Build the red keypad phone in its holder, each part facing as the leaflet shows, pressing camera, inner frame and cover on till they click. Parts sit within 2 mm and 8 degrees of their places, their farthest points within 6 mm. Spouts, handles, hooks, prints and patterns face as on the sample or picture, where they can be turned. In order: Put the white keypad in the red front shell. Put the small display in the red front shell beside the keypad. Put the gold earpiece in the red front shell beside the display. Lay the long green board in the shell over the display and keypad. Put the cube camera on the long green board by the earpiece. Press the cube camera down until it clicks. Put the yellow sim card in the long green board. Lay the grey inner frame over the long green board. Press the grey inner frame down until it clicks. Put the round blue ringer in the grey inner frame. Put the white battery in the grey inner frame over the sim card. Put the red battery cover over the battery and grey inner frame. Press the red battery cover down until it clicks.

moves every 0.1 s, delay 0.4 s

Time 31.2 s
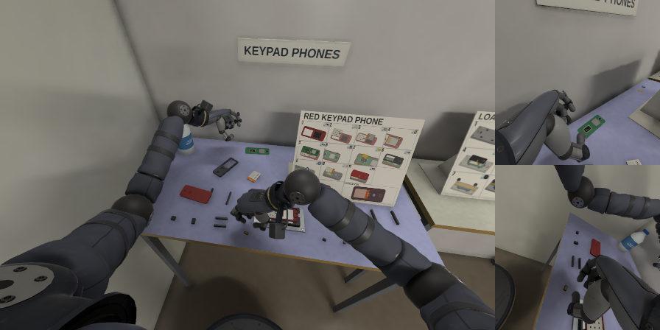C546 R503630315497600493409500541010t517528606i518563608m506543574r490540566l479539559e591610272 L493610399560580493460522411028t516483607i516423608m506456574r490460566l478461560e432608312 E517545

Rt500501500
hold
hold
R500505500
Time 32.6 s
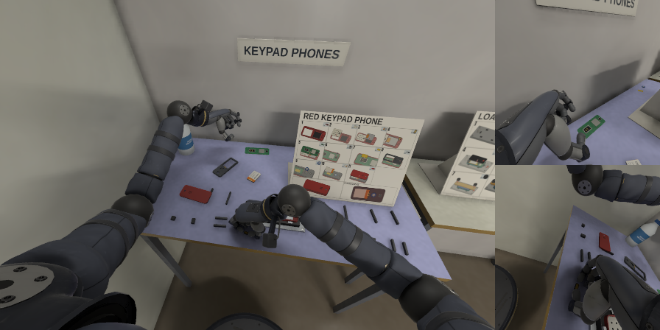C546 R501642315496600491409500542006t517531606i518562607m506543574r490540566l478539559e589614268 L493610400560580493460522411028t516483607i516423608m506456574r490460566l478461560e431608312 E517545

Ri500497501
Rt500498500i500499500
R501503499t500500499i500498499m500500498r500500498l501500498
R501503499m500500497r500500497
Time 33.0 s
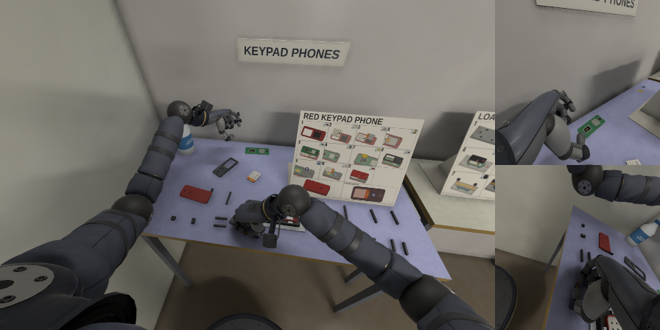C545 R501642315496600491409500542001t517535606i518559607m506543574r490540566l478539559e590614268 L493610400560580493460522411028t516483607i516423608m506456574r490460566l478461560e431608312 E517545

Rt500502499i500498499m500500497r500500497l501500497
Rm500500497r500500497
Rm500500497r500500497l500500498
Rm500500497l500500498
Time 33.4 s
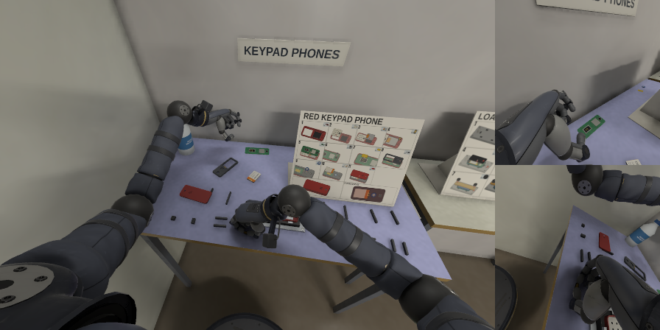C546 R501642315496600491409500542001t517534605i518559607m507543573r490540565l479539558e590614268 L493610399560580493460522411028t516483607i516423608m506456574r490460566l478461560e432608312 E517545

hold
R501499499m500501498r500501498l500501499
R501496499
R500489500
R501482501501501500500t500501500i500498500
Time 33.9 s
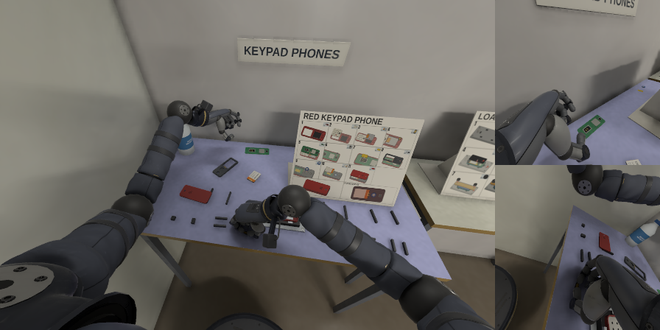C546 R501642315496600491409500542001t517535605i518559607m507543568r490540561l479539555e590614268 L493610400560580493460522411028t516483607i516423608m506456574r490460566l478461560e431608312 E517545

R506471501503506499500m500500501r500501501
R513464503505512497500
R520470504508519497500
R525481505511524497500t501502499
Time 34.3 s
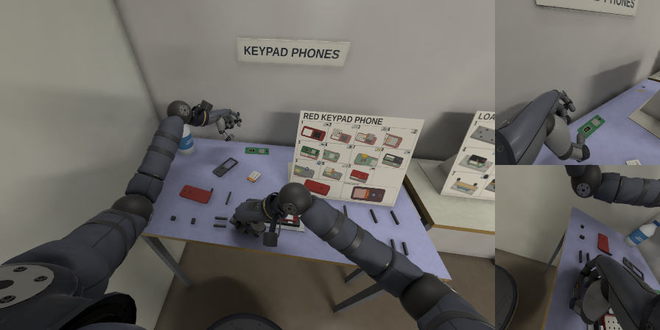C546 R502639315496600491409500542002t517535605i518558607m507544566r490541559l479540554e590613269 L493610399560580493460522411028t516483607i516423608m506456574r490460566l478461560e431608312 E517545

R527489506512527498500m500500501l500500501
R527493507511528499500
R529496508507528501500t500503499i500497499
R530499508504529504500m500500499l500500499
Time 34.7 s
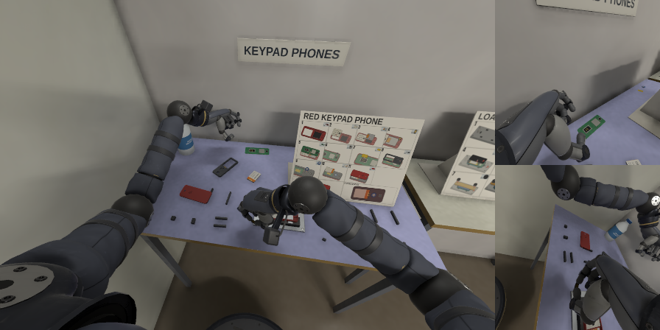C546 R508626317499600502421498561002t517534606i518558607m507544567r490542560l479540554e593610270 L493610399560580493460522411028t516483607i516423608m506456574r490460566l478461560e432608312 E517545

R530502509499529506500r499500499
R530504509495528508500
R529506510493527508500m500500499
R527510510492525507500
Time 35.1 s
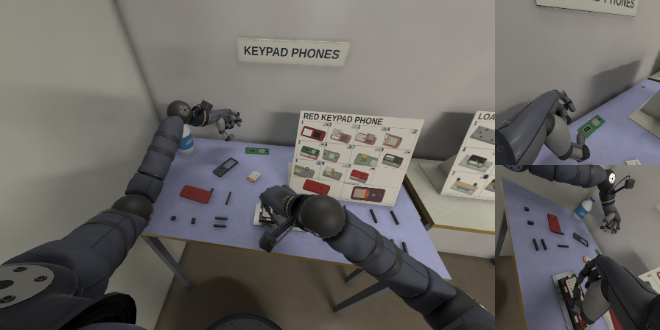C546 R521623321502599515453488587002t518534606i518558608m507544568r490542560l478540555e597613263 L493610399560580493460522411028t516483607i516423608m506456574r490460566l478461560e431608312 E517545

R522515508492521506500
R517518505494516504500m500500501
R510517502497509502500r500500501l501500501
R504514501
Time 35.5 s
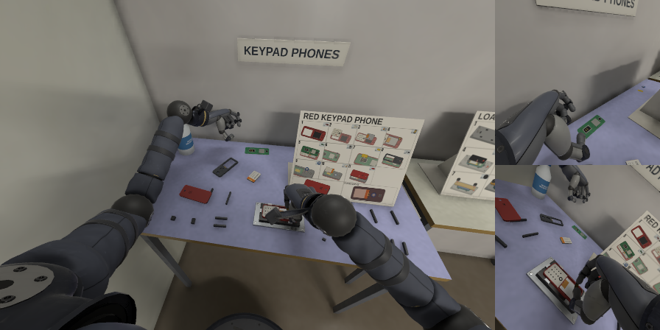C546 R534625325495600508494492600001t517534606i518558608m507544567r490542559l478540554e597617258 L493610399560580493460522411028t516483607i516423608m506456574r490460566l478461560e431608312 E517545

R500508500
R499502500500500500500
hold
hold
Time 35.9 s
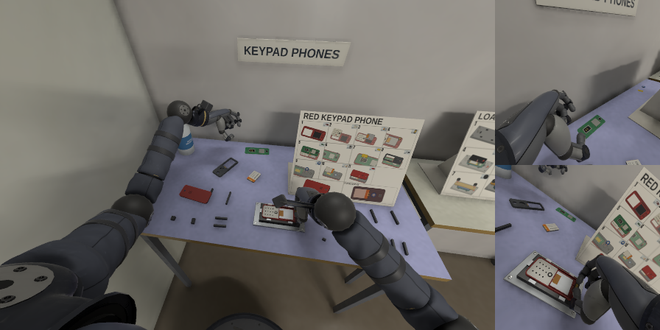C546 R540632326490600502514500599001t517534606i518558608m507544567r490542560l478540554e596620254 L493610399560580493460522411028t516483607i516423608m506456574r490460566l478461560e431608312 E517545

R501501500501502504500
R501503500502504508500
R501503499501503507500
R501502499501502505500
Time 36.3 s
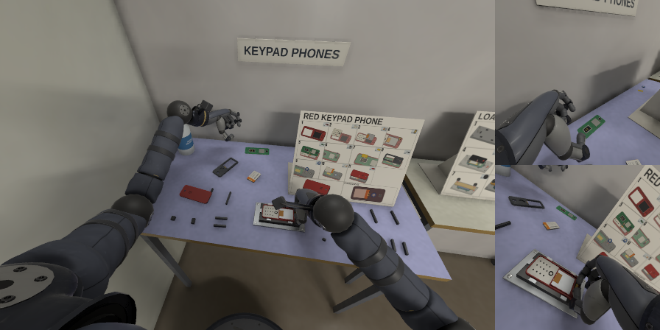C546 R540634326490600502515500599001t517534606i518558608m507544567r490542560l479540555e596621253 L493610399560580493460522411028t516483607i516423608m506456574r490460566l478461560e431608312 E517545

hold
hold
hold
R500500500
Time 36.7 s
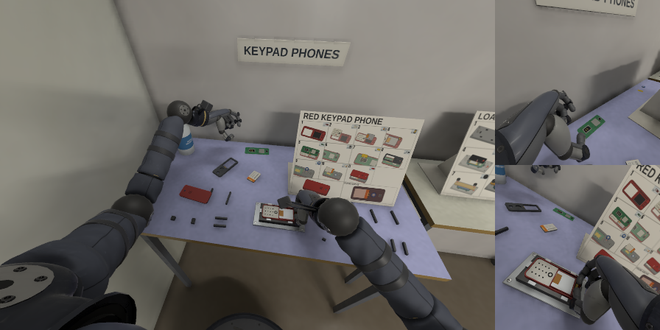C545 R539634326482598504518500598001t517534606i518558608m507544567r490542560l479540555e596622250 L493610400560580493460522411028t516483607i516423608m506456574r490460566l478461560e431608312 E517545

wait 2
R500500500499500497500
R500501501499501494500
R500501501499501495500
R500502500t500502500i500498499
Rt500501500i500499500
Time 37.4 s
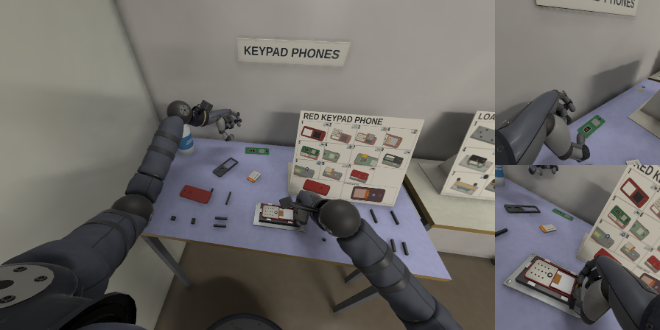C546 R540635326481598504519500598001t517534606i518558608m507544567r490542560l479540555e596623248 L493610399560580493460522411028t516483607i516423608m506456574r490460566l478461560e431608312 E517545

Rt500499500i500501500
Rt500498500i500503500
Rt500496501i499504500
Rt500497500
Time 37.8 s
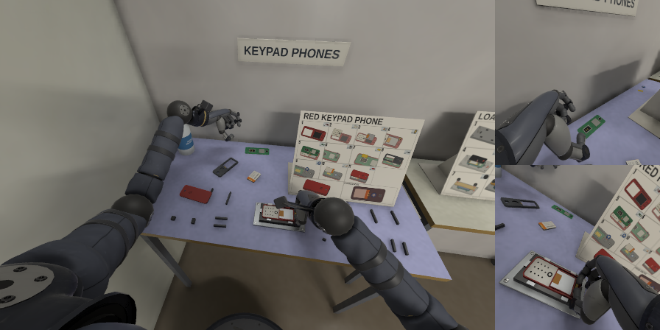C546 R540635327486599503520500598002t517534607i518558608m507544567r490542560l479540555e595622251 L493610399560580493460522411028t516483607i516423608m506456574r490460566l478461560e432608312 E517545

Rt500497500
hold
R500500500t500498500i500503501
R500496500
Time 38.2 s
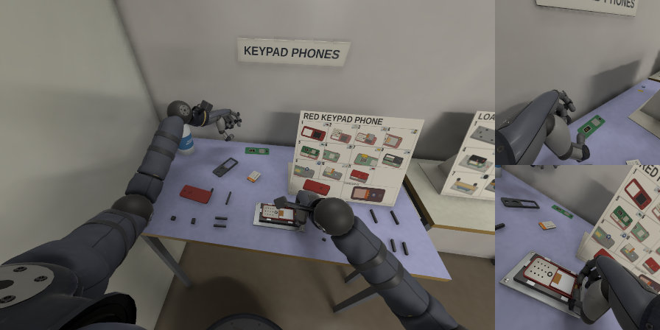C546 R540635327486599503520500598004t517532606i518560607m507544567r490542560l479540555e595622251 L493610399560580493460522411028t516483607i516423608m506456574r490460566l478461560e431608312 E517545

R501491500i499503501
R501486500t500501500m500500501r500500501
R500485500m500500504r500499503l500500502
R499490500i500499500m500499505r500498503l500499503
Rm500500504r500499503
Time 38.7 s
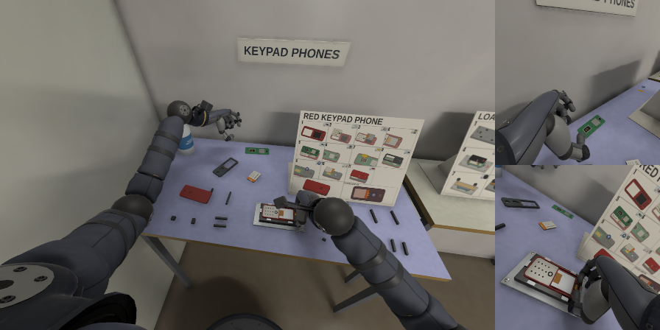C546 R540635326486599503520500598008t517530606i518562608m507544567r490542560l479540555e595622251 L493610399560580493460522411028t516483607i516423608m506456574r490460566l478461560e431608312 E517545

Rm500500503r500500502l501499503
Rr500500502
hold
hold
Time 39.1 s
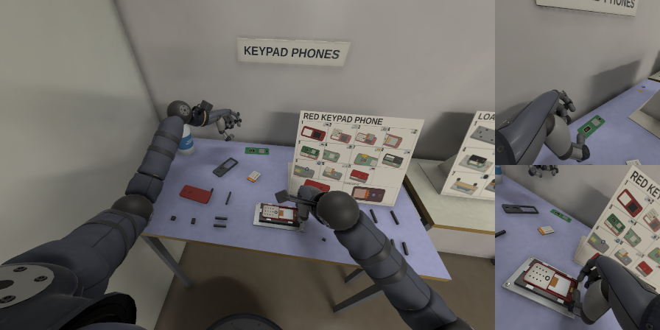C546 R540629327486599503520500598007t517531606i518563608m507544571r490541563l478540557e595621254 L493610399560580493460522411028t516483607i516423608m506456574r490460566l478461560e431608312 E517545

R500495499t500501500i500498499 L503503500499499502500
R502490498t500503499i500496498m500500498r500500498l500501498 L507507499498497506500
R510485495501500499500t500501500i500499499m499500500r500500501l500501500 L514514499496493511500
R520484490502499499500i500501501m499500501r500500501l500500501e519492492 L521520499495490516500
R529489484503499500500e528492480 L525523498495489519500
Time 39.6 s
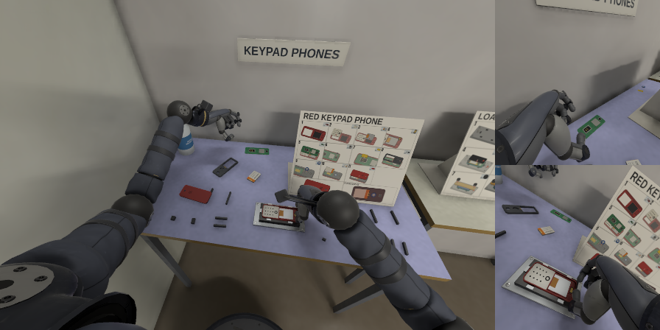C546 R540629326486599503520500598007t517531606i518562608m507544574r490540566l479539560e595621254 L493610400560580493460522411028t516483607i516423608m506456574r490460566l478461560e431608312 E517545

R534495481504499500500t500500501m500500501 L527525498495487520500
R535499480504499499500 L527527498496486521500
R536500481504499499500 L525528500497487520500
R536501481503499499500 L521528502498489517500
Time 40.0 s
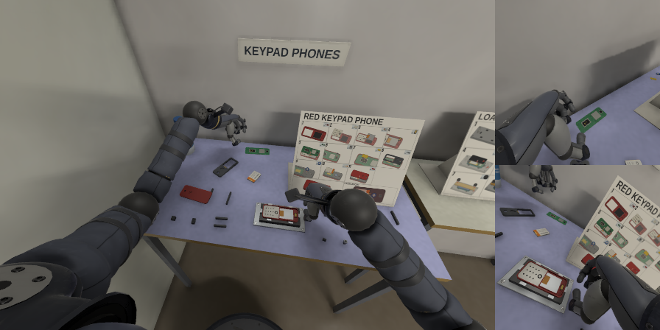C546 R546623323487599505519497598005t517532606i518561608m506543574r490540566l479539560e599619253 L499618399544589493468509406028t516483607i516423608m506456574r490460566l478461560e435607313 E517545

R536501481503499499500 L516527504499491513500
R535501481504499499500 L509524505500495507500
R533501482504499499500 L503520505
R527500484503499499500 L500515503
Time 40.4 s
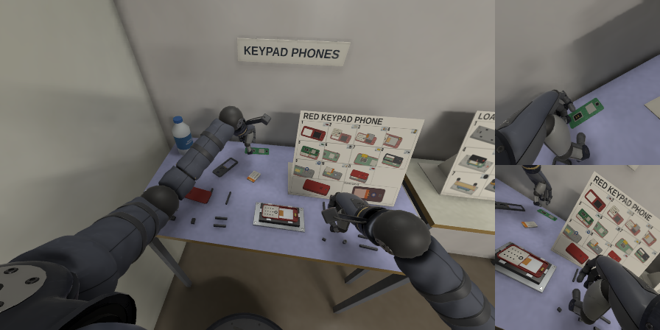C546 R561622315488599511518491598005t517532607i518562608m506543574r490540566l479539560e612615237 L509630399518598493486496401028t516483607i516423608m506456574r490460566l478461560e447605317 E517545

R522500488502499500500 L500510501
R515500492501499500500 L500505499
R509500495 L499503496
R504500498501500500500 L498502493
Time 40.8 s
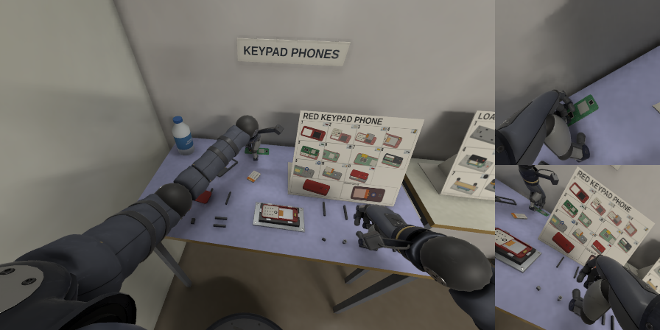C545 R576623308489598516516485598005t517532607i518562608m506543574r490540566l479539560e624606217 L512640401509599494493494400028t516483607i516423608m506456574r490460566l478461560e456604318 E517545

L498502490
L498502488i500499501
L497502488
L497502491
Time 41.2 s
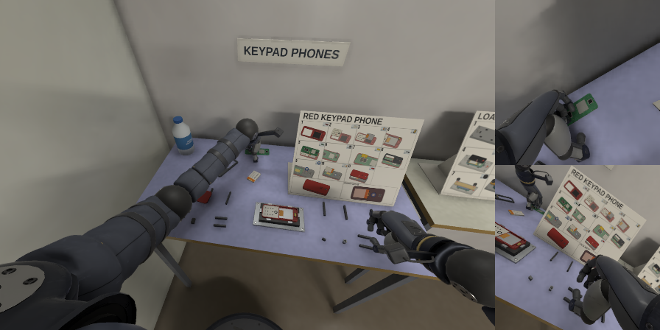C545 R582623304489598518515484598005t517532607i518562608m506543574r490540566l479539560e628597207 L512641400509599495493495400028t516483607i516424607m506456574r490460566l478461560e455605317 E517545

L498502493i499498501
L499500496
L499496498
L500491501500500500500
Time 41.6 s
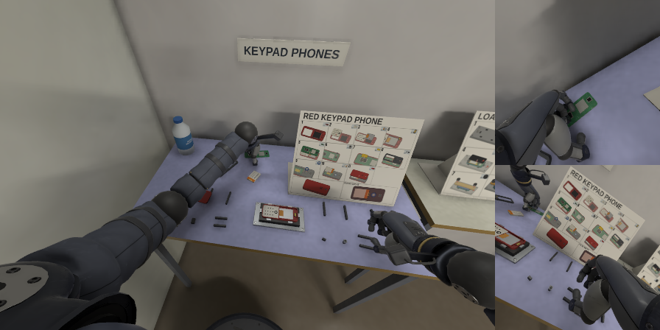C545 R582623304489598519515483597005t517532607i518562608m506543574r490540566l479539560e629596206 L512641396510599495493495400028t516483607i516424607m506456574r490460566l478461560e453608315 E517545

L500486505501500500500i500501500
L501486511502500500500
L501489515503500500500
L501493513503500500500
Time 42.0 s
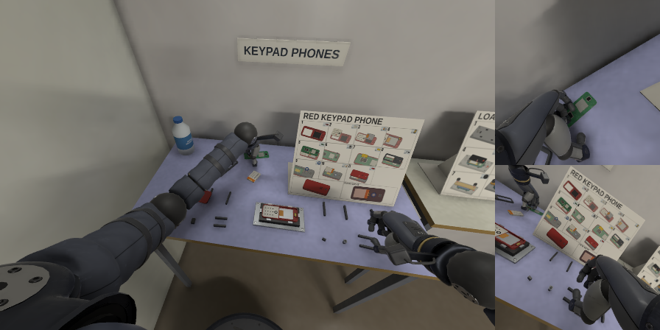C546 R582623304489598519515483597005t517532607i518562608m506543574r490540566l479539560e629596206 L511640394509599494493495400029t516483607i516422608m506456574r490460566l478461560e452609314 E517545

L501496509503500500500
hold
L500500501
hold
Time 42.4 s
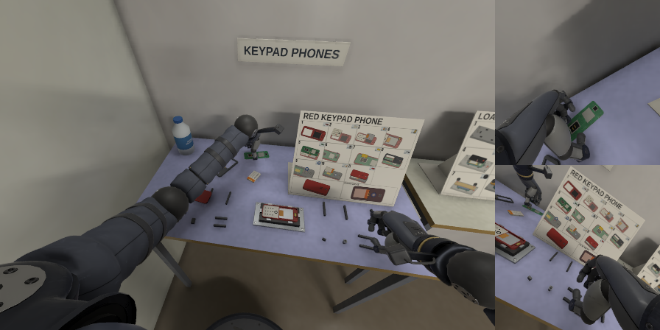C546 R582623304489598519515483597005t517532607i518562608m506543574r490540566l479539560e629596206 L512635399509600498493498400029t516483607i516423608m506456574r490460566l478461560e453606316 E517545

hold
hold
L500504500500495500500
L501509500500489500500
L501514499500488500500
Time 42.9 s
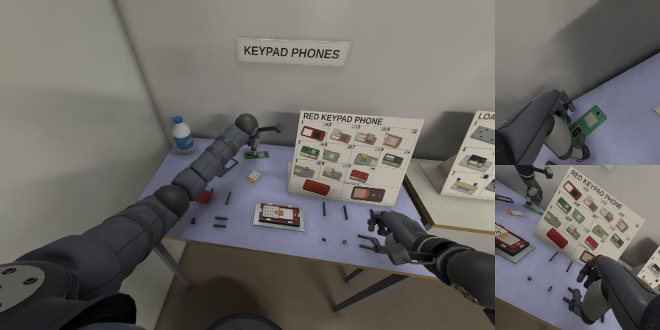C546 R582623304489598519515483597005t517532607i518562608m506543574r490540566l479539560e629596206 L512634401509600500493500400029t516483607i516423608m506456574r490460566l478461560e454605317 E517545

L500516499500489500500
L500514499500493500500
L500509500
L500504500
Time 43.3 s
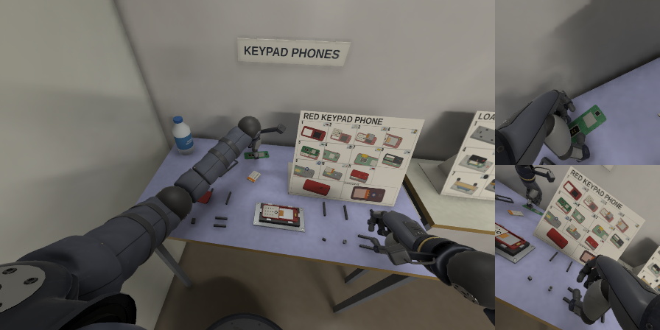C546 R582623304489598519515483597005t517532607i518562608m506543574r490540566l479539560e629596206 L512637401510600501503500400029t516483607i516423608m506456574r490460566l478461560e456605316 E517545

hold
hold
Lt501495500i501505500
hold
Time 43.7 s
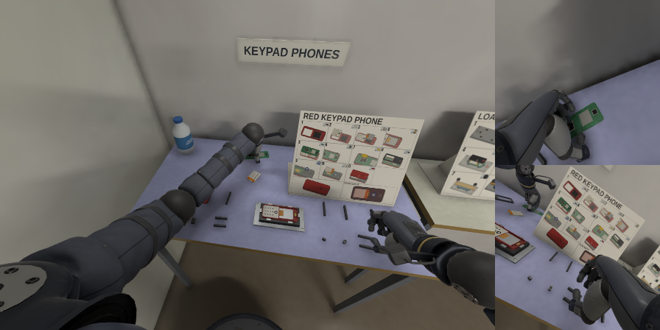C545 R582623304489598519515483597005t517532607i518562608m506543574r490540566l479539560e629596206 L512641401510600502511500401028t516483607i516423608m506456574r490460566l478461560e458607315 E517545

Li501505500
Lt500497500i500504500
Lt499502500i500501500
Lt499499500i500503499m500500499r500500499l500500499
Lt500497499i501505498m500500497r500500497l501500497
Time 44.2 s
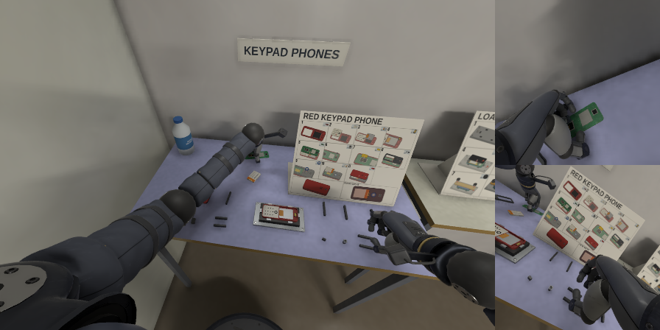C545 R582623304489598519515483597005t517532607i518562608m506543574r490540566l479539560e629596206 L512641401510600502511500401023t517480606i517427608m506456574r490460566l478461560e458607315 E517545

hold
Lt500495499i501506498m500500497r500500497l501499497
Lm500500497r500500497l501500498
Lm500500497l500500498
Lm500500497r500500497l500500498
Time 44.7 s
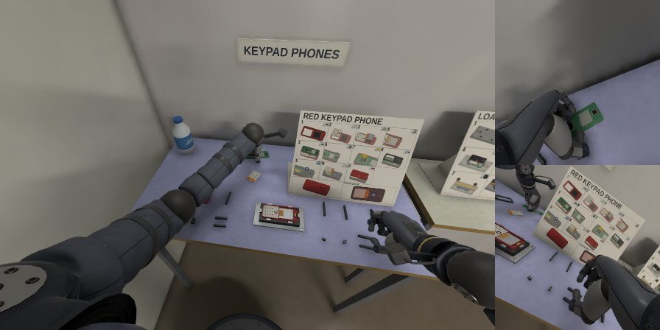C545 R582623304489598519515483597005t517532607i518562608m506543574r490540566l479539560e629596206 L512641401510600502511500401023t517480606i517428608m506456573r490460565l479461558e458607315 E517545

hold
L499501500m500500497r500499497l500499498
L499499500
L500493500m500500497r500499498l500499498
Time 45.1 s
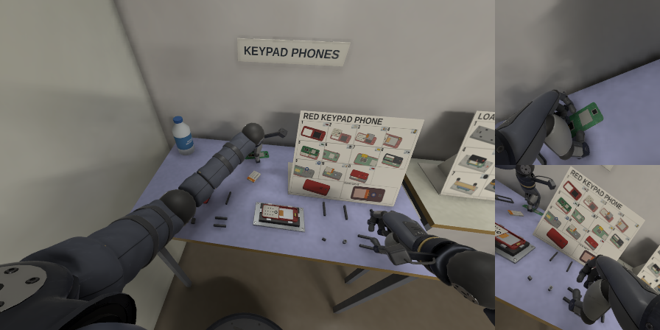C545 R582623304489598519515483597005t517532607i518562608m506543574r490540566l479539560e629596206 L512641401510600502511500401023t517480606i517428608m506456569r490460561l479460555e458607315 E517545

L500486500
L501474495500501500500
L503461486500503500500m500499499r500499499l500499499e493494505
L506455473500505500500
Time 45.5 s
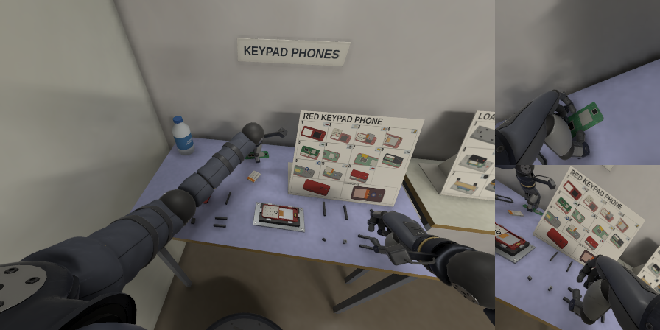C546 R582623304489598519515483597005t517532607i518562608m506543574r490540566l479539560e629596206 L512641401509600501511500401023t517480607i517428608m506456565r490459558l478459553e458607315 E517545

L508457459500507500500
L510462450500509500500r499498499
L511466445500510500500
L512474442499510500500
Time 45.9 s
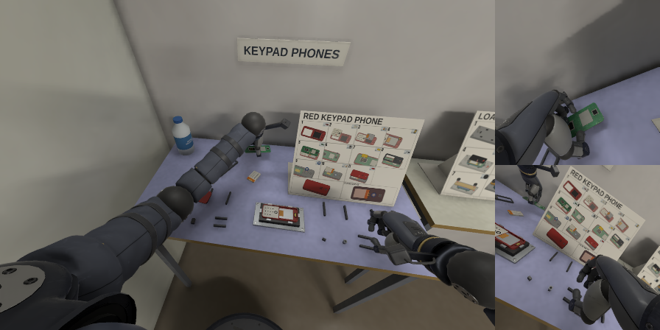C546 R582623304489598519515483597005t517532607i518562608m506543574r490540566l479539560e629596206 L513628397510600501509501400023t517480607i517428608m506456563r490459557l478458551e457605316 E517545

L513485439499509501500e496506495
L514500438499507501500e492507494
L513517439499504500500e494515486
L512528442498502500500
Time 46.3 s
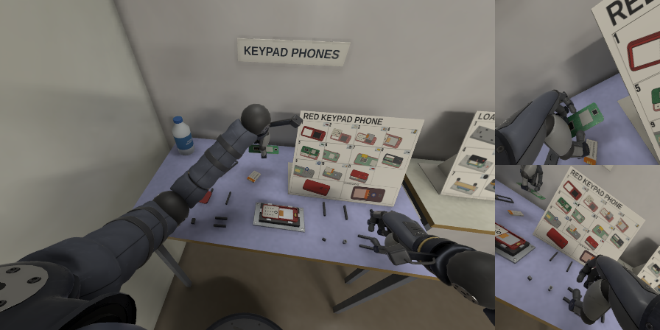C546 R582623304489598518515483597005t517532607i518562608m506543574r490540566l479539560e629596206 L518612375510599501496502400023t517480607i517428608m506455563r490457556l478458551e454608315 E517545

L512531445498502500500
L511530452
L508529462499501500500
L505524476
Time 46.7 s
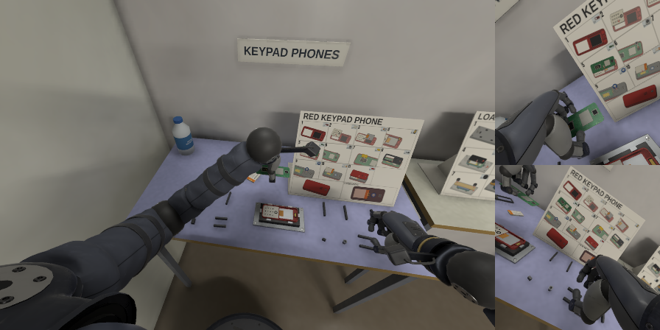C546 R582623304489598519515483597005t517532607i518562608m506543574r490540566l479539560e629596206 L523615349510600500487502401023t517480607i517428608m506455563r490457556l478458551e451613311 E517545

L502518488
L501511496
hold
L500501500
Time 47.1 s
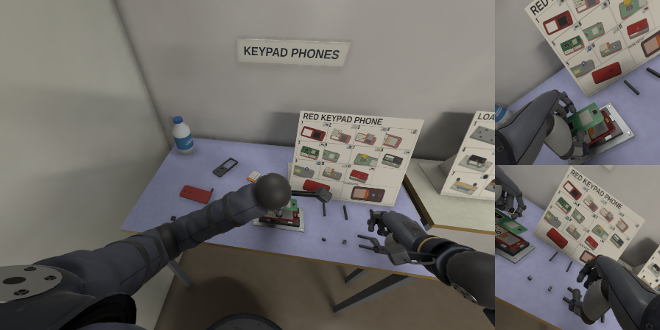C545 R582623304489598519515483597005t517532607i518562608m506543574r490540566l479539560e629596206 L527627330510600499486500401023t517480607i517428608m506455563r490457556l478458551e451622300 E517545

hold
hold
L500504500500500498500
L500507501499501496500
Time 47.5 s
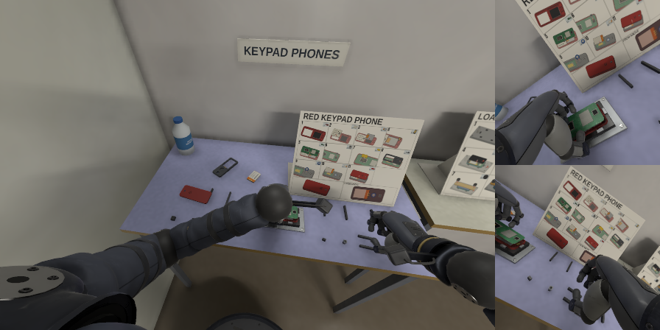C546 R582623304489598519515483597005t517532607i518562608m506543574r490540566l479539560e629596206 L528631328510600499485500401023t517480607i517428608m506455563r490457556l478458551e450624297 E517545

L500506501499501496500
L500504500500500497500
hold
hold
hold
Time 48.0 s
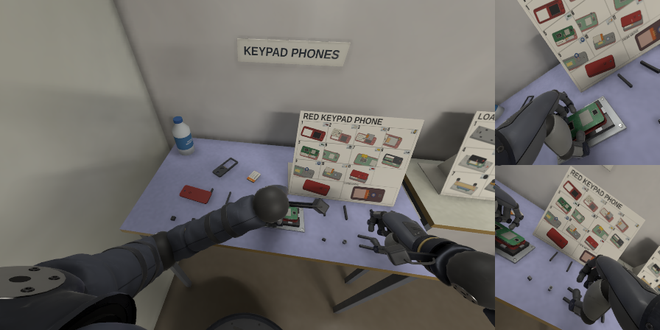C546 R582623304489598519515483597005t517532607i518562608m506543574r490540566l479539560e629596206 L528633328513599498485500401023t517480607i517428608m506455563r490457556l478458551e448625296 E517545

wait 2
L499501500
L499503501499500500500t500496498i501504499
Lt500499500i500501500
Lt500501500i500499500
Lt500503500i500498499
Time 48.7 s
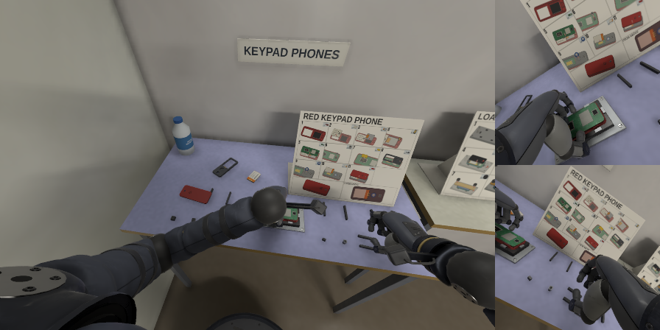C546 R582623304489598519515483597005t517532607i518562608m506543574r490540566l479539560e629596206 L528634328515599498485500401023t517480607i517428608m506455563r490457556l478458551e447626294 E517545

Lt499504500i499496500
Lm500501504r500501502l500500502
Lm500500506r500502506l501502505
Li500499500m500500506r500501504l501503505
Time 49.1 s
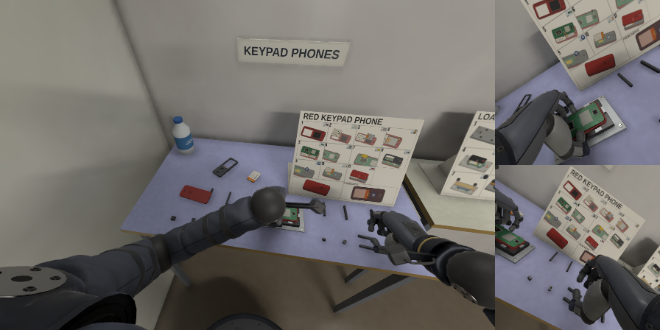C546 R582623304489598519515483597005t517532607i518562608m506543574r490540566l479539560e629596206 L528635328515599497485499401023t517480607i517428608m506455563r490457556l478458551e447626294 E517545

L500499499t500499500m500500506r501503504l501502505
L500495499m500501505r500502504l500500503e501497505
L500490500l500500502
L500486501m500500502r500500502l500500502
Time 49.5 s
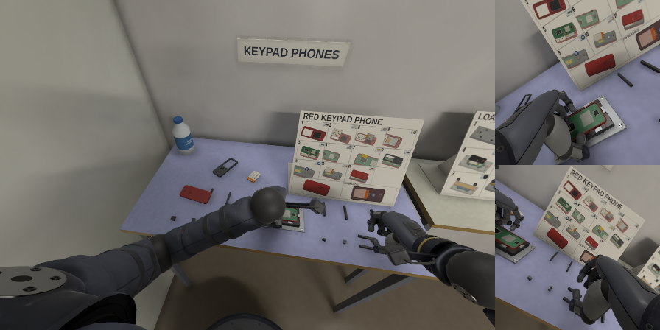C546 R582623304489598519515483597005t517532607i518562608m506543574r490540566l479539560e629596206 L528635328515599497485499401029t516484607i516424608m506456567r490458558l478459553e446626294 E517545

L500486500r500499502
L500491500
hold
hold
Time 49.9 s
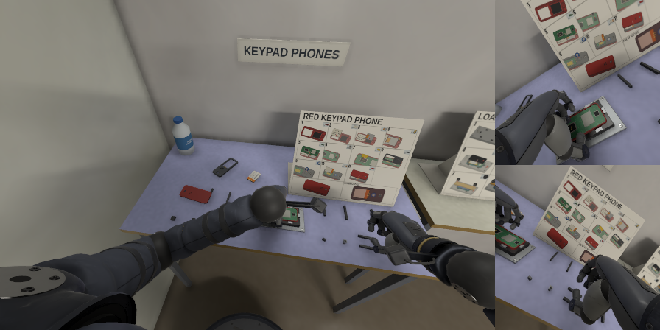C546 R582623304489598519515483597005t517532607i518562608m506543574r490540566l479539560e629596206 L528632328515599497485499401028t516483607i516423608m506457573r490461564l478460558e447625296 E517545

hold
R497503501498500500500 L500492500
R494506502497500499500 L499482500
R492507503496500499500 L493472503502498500500e505488516
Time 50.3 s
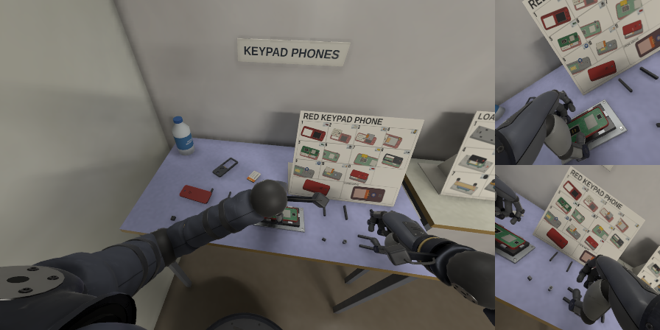C546 R582623304489598519515483597005t517532607i518562608m506543574r490540566l479539560e629596206 L528629328515599497485499401028t516483607i516423608m506456574r490460566l478461559e449624297 E517545

R492507503496500500500 L487464507503496501500e495472534
R491508503496500500500 L481461510505495502500e477443557
R490509504495499500500 L474461512506493502500e463420564
R489510505494499499500 L468461515506491502500e461414551
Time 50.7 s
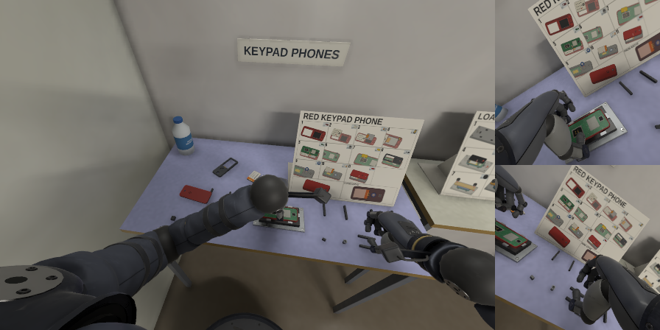C545 R581625305490598516515486598005t517532607i518562608m506543574r490540566l479539560e628599208 L527623329515599497485500401028t516483607i516423608m506456574r490460566l478461559e450623299 E517545

R490509504495500499500 L465458516507490502500e465418533
R491507502496500500500 L464457516508490502500e467424519
R493506501496500500500 L468462514507491502500e473441508
R495504502 L475470512506493501500e479457501
